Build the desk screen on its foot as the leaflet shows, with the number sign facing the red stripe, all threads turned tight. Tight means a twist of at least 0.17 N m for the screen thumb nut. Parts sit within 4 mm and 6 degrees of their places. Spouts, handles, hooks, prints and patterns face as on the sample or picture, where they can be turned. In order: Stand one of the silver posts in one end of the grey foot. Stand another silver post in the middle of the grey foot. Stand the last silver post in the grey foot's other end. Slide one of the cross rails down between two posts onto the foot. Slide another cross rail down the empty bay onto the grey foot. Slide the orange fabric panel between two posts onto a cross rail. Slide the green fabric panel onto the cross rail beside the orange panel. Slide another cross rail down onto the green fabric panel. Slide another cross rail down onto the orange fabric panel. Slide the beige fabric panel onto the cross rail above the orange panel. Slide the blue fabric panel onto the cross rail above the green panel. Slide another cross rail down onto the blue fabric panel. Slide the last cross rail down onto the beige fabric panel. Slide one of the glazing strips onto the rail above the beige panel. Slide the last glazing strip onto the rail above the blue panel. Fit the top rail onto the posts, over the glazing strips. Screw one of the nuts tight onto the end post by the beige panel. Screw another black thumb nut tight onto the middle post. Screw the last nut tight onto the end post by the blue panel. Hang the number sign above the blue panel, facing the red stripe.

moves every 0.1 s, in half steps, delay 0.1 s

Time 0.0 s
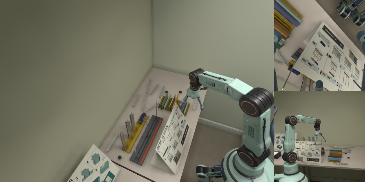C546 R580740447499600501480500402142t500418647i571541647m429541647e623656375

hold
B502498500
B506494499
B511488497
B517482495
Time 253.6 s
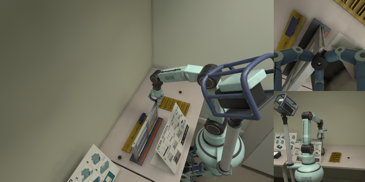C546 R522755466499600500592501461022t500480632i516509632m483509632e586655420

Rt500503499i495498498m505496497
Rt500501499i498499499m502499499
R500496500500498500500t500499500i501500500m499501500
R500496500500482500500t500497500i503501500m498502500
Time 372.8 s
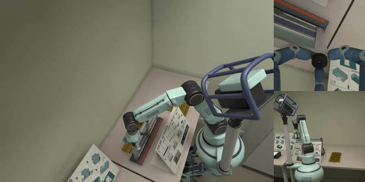C546 R480754382499600500454499411033t500475632i522512633m479512632e561666402

R500500500500394500500
R500500500500394500500
R500500500500394500500
R500500500500396500500
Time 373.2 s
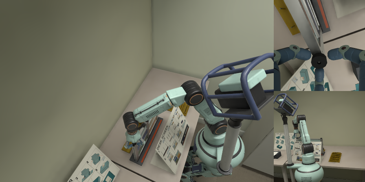C546 R480754382499600499541499409033t500475632i522512633m479512632e561666402

R500500500502396501500
R500500500502402501500
R500500500500440500500
R500500500500480500500
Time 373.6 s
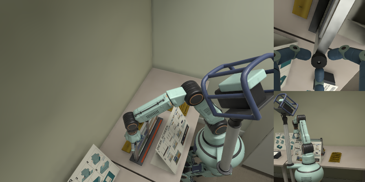C546 R480754382499600499588501452033t500475632i522512633m479512632e561666402

hold
R500500500500500500500
hold
Rt500505500i496498500m504498500
R500500500500502500500
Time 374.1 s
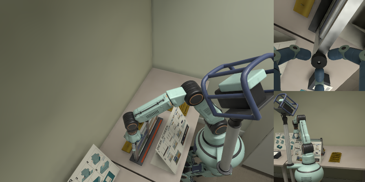C546 R480754382499600499588501453032t500476632i521512633m480512632e561666402

R500500500500506500500t500505500i496498500
R500500500500520500500t500500499i498499499m501499499
R500500500500538500500t500501499i497498498m503498498
R500500500500566500500i498499498m502498498
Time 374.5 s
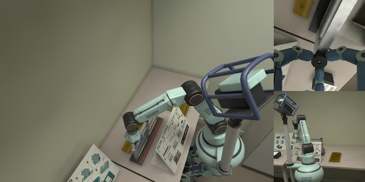C546 R480754382499600499580500440025t500479632i518510632m482511632e561666402

R500500500500590500500
R500500500500602500500t500502498i497499498m503498498
R500500500500606500500t500503498i497498498
R502500501498604499500i496498498m504497498
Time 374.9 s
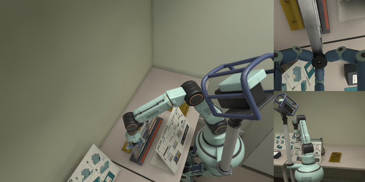C546 R480754382499600500520500402024t500480631i517510631m483510631e561666402

R502498501498604499500t500503498i495497497m505497497
R500498500500604500500t500504498m506496497
R500498500500604500500i495497497
R500498500500606500500m505496497
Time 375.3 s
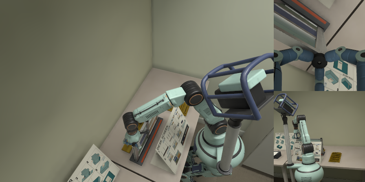C546 R480754382499600499445499416023t500480631i517509631m484510631e561666402

R500498500500606500500
R502498501500604500500
R502498501500604500500
R500498500500604500500
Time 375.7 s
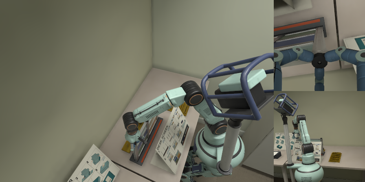C546 R480754382499600500402499481022t500480631i517509631m484510631e561666402

R500498500500604500500
R500498500499604502500
R500498500499604502500
R502498501500604500500
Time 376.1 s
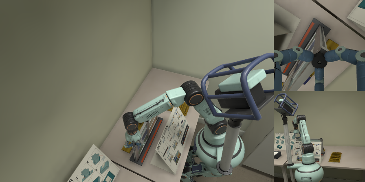C546 R480754382499600499417500555022t500480631i517509631m484509631e561666402

R500498500500606500500
R500498500500606500500
R500498500500604500500
R500498500500604500500
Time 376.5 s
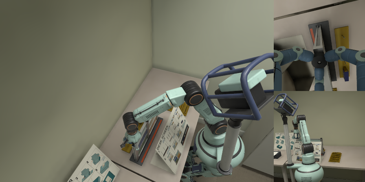C546 R480754382499600500482500598022t500480632i517509631m484509631e560666402

R500498500500604500500
R500498500500604500500
R500498500500604500500
R502498501500606500500
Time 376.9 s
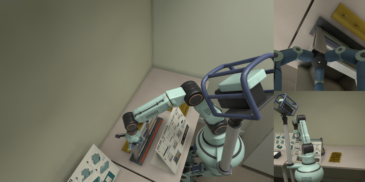C546 R480754382500600500548501588022t500480631i517509631m484509631e560666402

R502498501500598500500
R500498500500562500500
hold
Rt500503499i496498498m504497498
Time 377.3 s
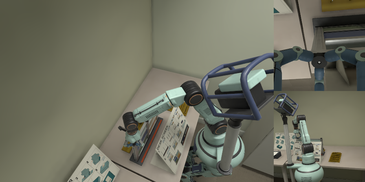C546 R480754382500600499588501548022t500480632i517509631m484509631e560666402

R500498500500500500500t500502499i497499498m502498498
hold
Rt500501499i498499499m502499499
R502500501t500501500i499499500m501499500
R502502501500496500500t500499500i501500500m499500500
R500502500500482500500t500497500i503502500m498501500
R500502500500462500500t500496500i503502500m497502500
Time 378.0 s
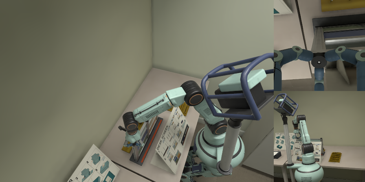C546 R480754382499600499586501551025t500479632i517509632m482509632e560666402

R500502500500434500500
R500500500500408500500
R500500500500396500500i501501500m499501500
R500500500500396500500m499501500
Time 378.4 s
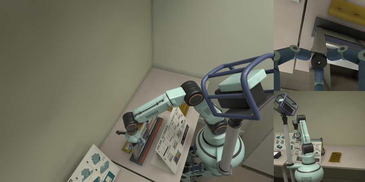C546 R480754382500600499547501588031t500475632i520511632m480511632e560666402

R500500500500398500500i501501500
R500500500500396500500i501501501
R500500500500396500500
R500500500500394500500
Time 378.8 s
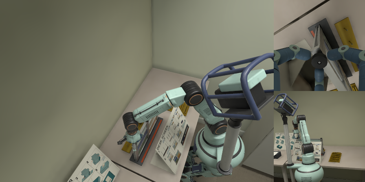C546 R480754382500600500481500598033t500475632i521512632m479512632e560666402

R500500500500394500500
R500500500500396500500
R500500500500396500500
R500500500500396500500
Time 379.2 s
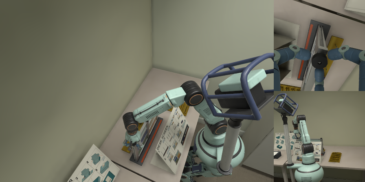C546 R480754382499600500411499546033t500475632i521512633m479512632e561666402

R500500500500396500500m499500501
R500500500500396500500
R500500500500394500500
R500500500500396500500
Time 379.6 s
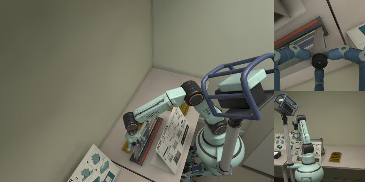C546 R480754382499600499404499470034t500475632i521512633m478512633e561666402

R500500500500396500500
R500500500500396500500
R500500500500394500500
R500500500502394501500
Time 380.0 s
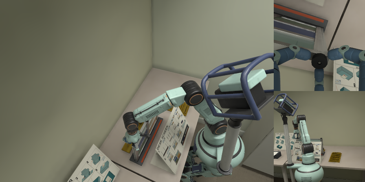C546 R480754382499600499453499412034t500475632i521512633m478512633e561666402

R500500500502394501500
R500500500501396498500
R500500500501396498500
R500500500500396500500
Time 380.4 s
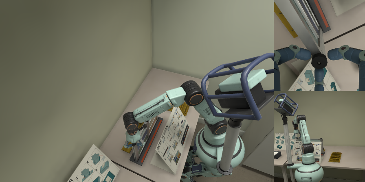C546 R480754382499600499521500402034t500475632i521512633m478512633e560666402

R500500500499396502500
R500500500500404500500
R500500500500438500500
hold
